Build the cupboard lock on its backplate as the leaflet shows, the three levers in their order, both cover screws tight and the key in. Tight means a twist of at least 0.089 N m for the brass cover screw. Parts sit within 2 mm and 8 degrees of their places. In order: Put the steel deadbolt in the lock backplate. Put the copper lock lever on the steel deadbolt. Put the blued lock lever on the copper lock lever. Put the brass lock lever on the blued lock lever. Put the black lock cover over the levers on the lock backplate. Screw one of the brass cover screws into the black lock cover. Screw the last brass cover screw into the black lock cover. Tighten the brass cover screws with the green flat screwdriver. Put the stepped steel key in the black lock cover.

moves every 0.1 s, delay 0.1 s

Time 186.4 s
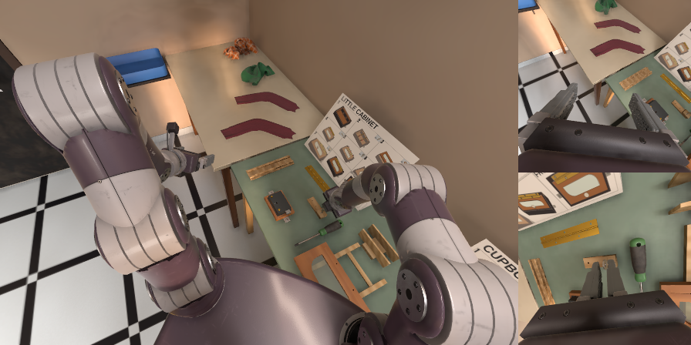C554 R571696353510595530540523412015e562580305 L452643370517566574596505474094e455542302

R499499499488500501500
R499499499488500501500
R497498501488500503500
R495501502488498507500
R495504503491498508500
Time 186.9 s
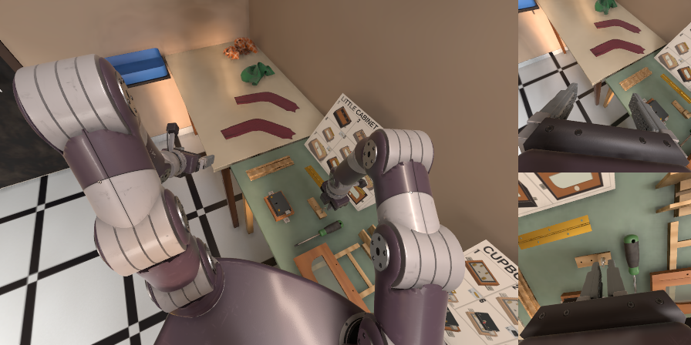C554 R569696353506600506540504408015e563579315 L452643370517566574596505474094e455542301

R497508504495499505500
R499509502
R500506500
R500503499
R500501499501500500500
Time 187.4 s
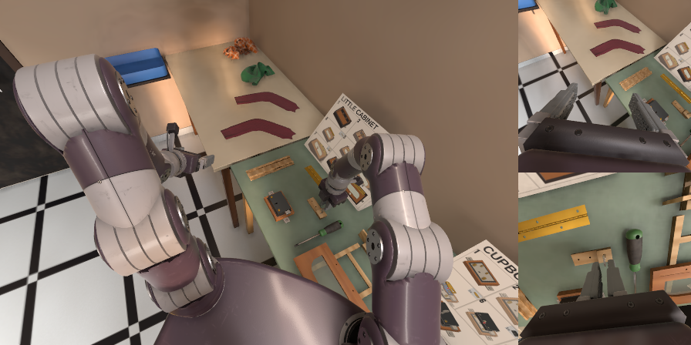C554 R567700354500600499542500409015e564584317 L452643370517566573596505474094e455542301

hold
hold
hold
hold
R501504499500499500500
R501509500
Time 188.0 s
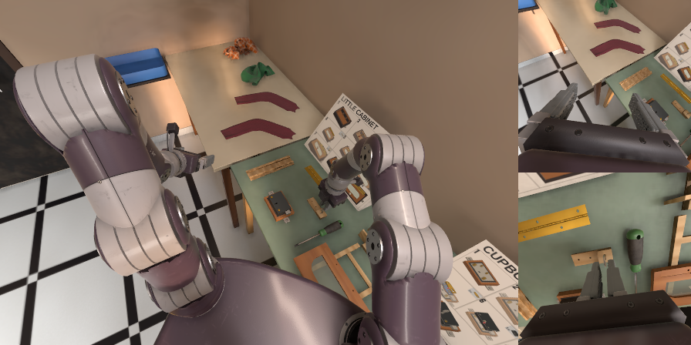C554 R567701355500600500542500409015e564585318 L452643370517566573596505474094e455542301

R501511500
R500511499
R500510498
R500508499
R501506499
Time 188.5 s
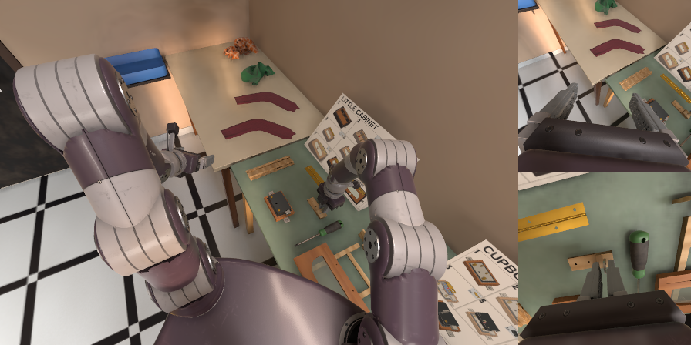C554 R567707355500600500542500409015e564590319 L452643370517566573596505474094e455542301

R501504499
hold
R500500499
R500499499501500500486
hold
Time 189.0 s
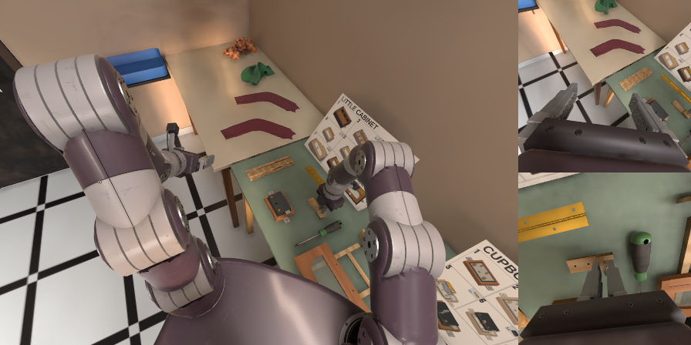C554 R567708355500600500542500409013e564591319 L452643370517566573596505474094e455542301

R500499499500500500500
hold
hold
hold
R500495499
R500490499
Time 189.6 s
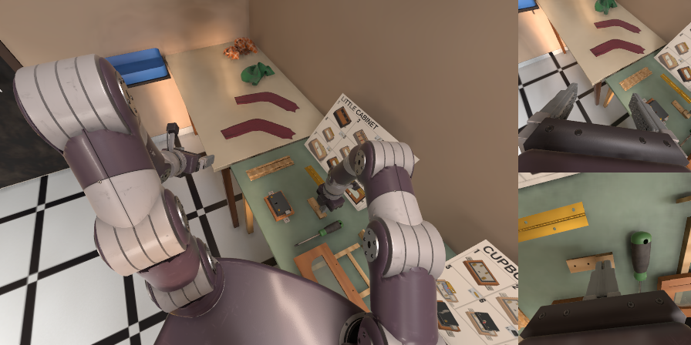C554 R567707355500600500542500409003e564590319 L452643370517566573596505474094e455542301

R500487499
R499486499
R495479500
R488473501
R472477504
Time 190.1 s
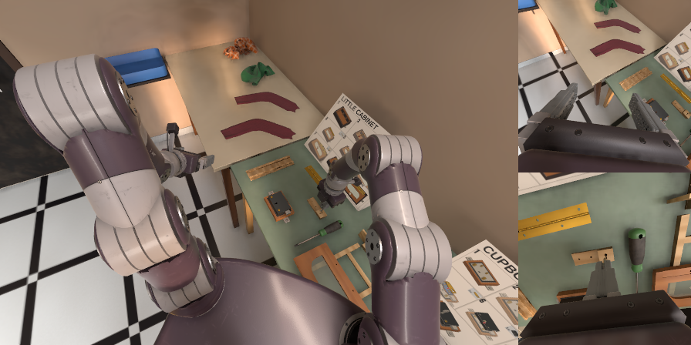C554 R565698355500600501542501409003e562582317 L452643370517566573596505474094e455542301

R456486506
R447492508
R445494508
R446495508
R448496508501500501500
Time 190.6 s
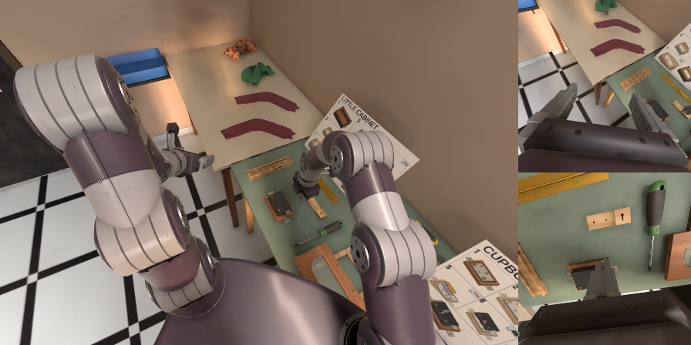C554 R538693359500600500542500409003e545582316 L452643370516566573596505474094e455542301

R455498506
R463501505
R476506503
R488509501
R496508500
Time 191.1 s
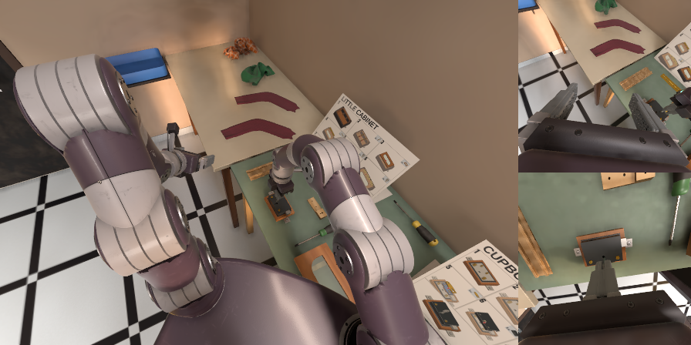C554 R521695362500600501542501409003e536587316 L452643370517566573596505474094e455542301

R499505499
R500502499
hold
hold
hold
hold
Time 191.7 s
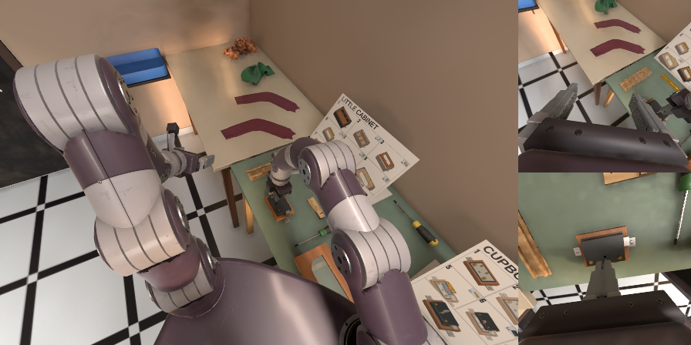C554 R521696362500600501542501409003e535589316 L452643370517566573596505474094e455542301

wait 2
R501500499
R501502499501501500500
R501504499
R500505498
R500505499
R500504499
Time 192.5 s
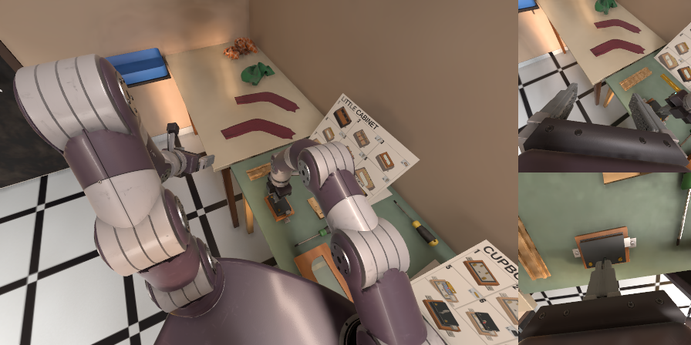C554 R521699362500600501541501409003e535590317 L452643370517566573596505474094e455542301

R500504499
R500504499
R500505499
R500505499
R501505499
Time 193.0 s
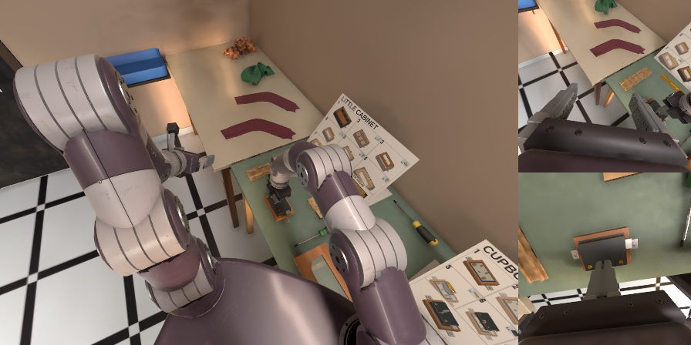C554 R521702362500600501542501409003e534593317 L452643370517566573596505474094e455542301

R501504499
R500502499
R501499499
hold
hold
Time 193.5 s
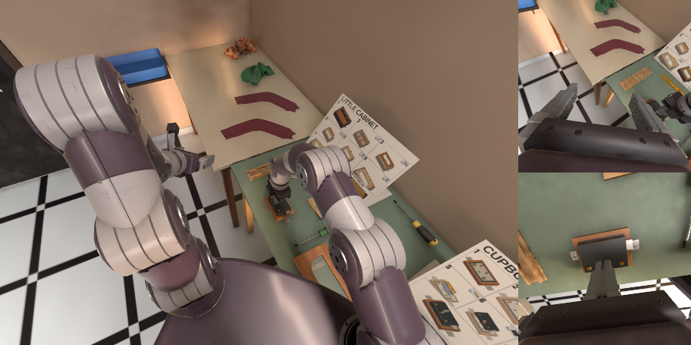C554 R521703362500600501542501409003e535594317 L452643370517566573596505474094e455542301

hold
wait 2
R500499499500500500514
R500499499500500500511
hold
hold
